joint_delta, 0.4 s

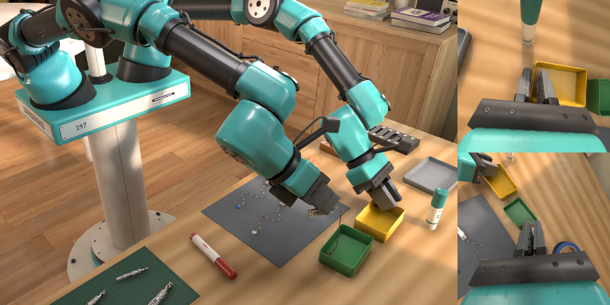R joints -9 66 48 19 34 96, 906 -63 911, 51 53 -68, 86 -38 35, 5. L joints 2 72 49 117 -18 49, 921 176 785, 73 7 -68, 10 -100 0, 16. Camera 1194 -562 1367, -61 57 -54, 68 73 0

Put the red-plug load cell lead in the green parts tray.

R500550456503494496500 L496477526498501501500
